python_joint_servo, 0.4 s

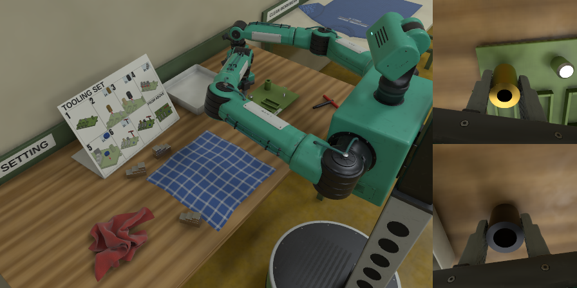R joints 83 31 -85 48 85 -87 20, 786 -349 32, 0 0 -100, -5 -100 0, 40. L joints 95 -3 -102 68 98 -80 50, 623 -128 64, 2 0 -100, -33 -94 0, 32. Torso joints 563. Base. Camera -62 946 1023, 43 -58 -69, -80 -60 -1
right.servo_j([1.453, 0.538, -1.479, 0.839, 1.475, -1.522, 0.350])
right.gripper.move(0.040)
left.servo_j([1.657, -0.052, -1.780, 1.183, 1.713, -1.395, 0.879])
left.gripper.move(0.032)
torso.move(0.563)
base.move(0.000, 0.000, 0.000)

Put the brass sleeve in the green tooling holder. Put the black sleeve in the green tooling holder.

right.servo_j([1.452, 0.537, -1.479, 0.836, 1.476, -1.521, 0.348])
right.gripper.move(0.030)
left.servo_j([1.637, -0.058, -1.812, 1.176, 1.708, -1.360, 0.878])
left.gripper.move(0.000)
torso.move(0.564)
